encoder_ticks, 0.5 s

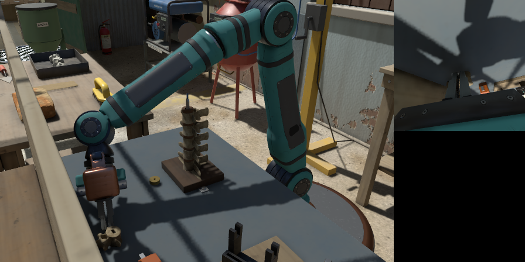R joints -4 10 107 42 61 -99, 739 185 23, 8 60 -80, -99 13 0, 4. Camera 794 828 579, -36 -81 -46, -91 40 0
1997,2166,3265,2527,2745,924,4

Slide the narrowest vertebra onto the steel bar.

1996,2150,3261,2522,2740,965,0
